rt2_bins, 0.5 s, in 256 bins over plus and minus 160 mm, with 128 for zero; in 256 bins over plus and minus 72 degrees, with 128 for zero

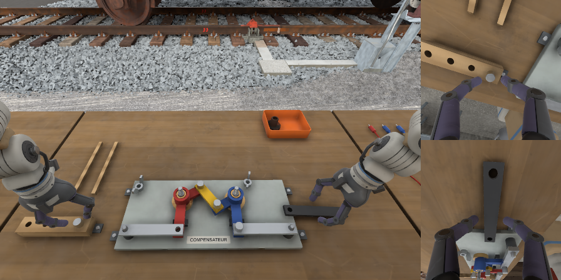R 356 -295 20, -1 30 -95, -100 -1 0, 45, tips 0 -31 146, 0 31 146. L 312 338 51, 0 0 -100, 38 -92 -1, 34, tips 0 27 145, 0 -24 146. Base. Head 0 45. Camera 101 0 540, 71 0 -71, 0 -100 0

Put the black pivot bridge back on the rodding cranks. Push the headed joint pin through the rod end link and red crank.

0 128 128 118 128 128 128 163 128 128 128 128 128 128 128 128 119 128 127 128 178 128 129 129 128 124 129 128 128 128 128 128
